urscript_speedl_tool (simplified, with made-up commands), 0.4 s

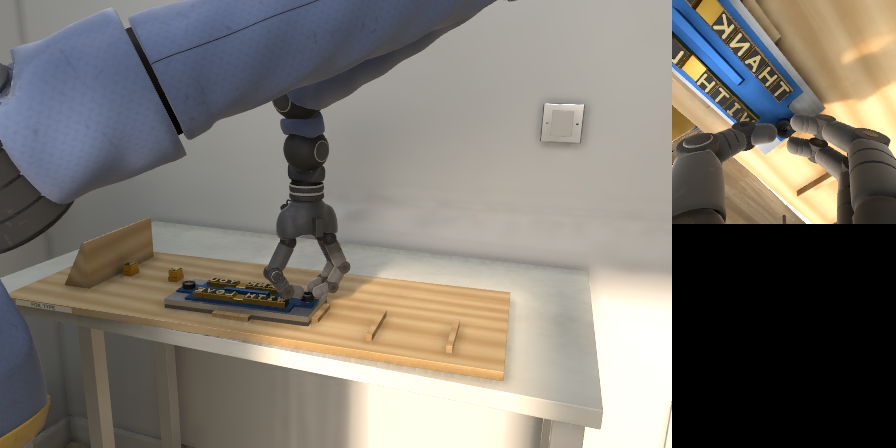R -48 397 997, 0 100 0, 87 0 49, 13, tips 0 -20 159, 15 17 160, -15 14 160. Base. Camera 447, 0 26 97, 100 -1 0

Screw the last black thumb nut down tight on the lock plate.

speedl(in_tool([0.003, 0.000, 0.000, 0.08, 0.04, 0.85]), a=5)
rq_move(255)
set_thumb([0.000, 0.003, 0.000])
set_index([0.000, -0.003, -0.002])
set_middle([0.000, 0.000, 0.000])
set_base([0.000, 0.000, 0.000])
